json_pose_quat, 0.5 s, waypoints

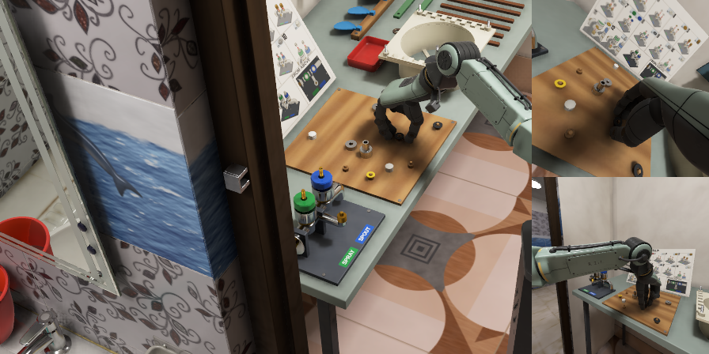R 443 345 19, 0 0 -100, 40 92 0, 27, tips 20 33 149, 31 79 150, 8 79 150, -13 48 80. Camera -1084 283 1347, 71 18 -68, 15 -98 -10
{"arm": {"position": [0.443, 0.345, 0.019], "rotation": [0.000, 0.205, 0.979, -0.001], "gripper": 0.027, "thumb": [0.020, 0.033, 0.149], "index": [0.031, 0.079, 0.150], "middle": [0.008, 0.079, 0.150], "ring": [-0.013, 0.048, 0.080]}}

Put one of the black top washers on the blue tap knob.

{"arm": {"rotation": [0.001, 0.201, 0.980, 0.000], "gripper": 0.017, "thumb": [0.020, 0.037, 0.149], "index": [0.031, 0.073, 0.150], "middle": [0.008, 0.074, 0.150]}}
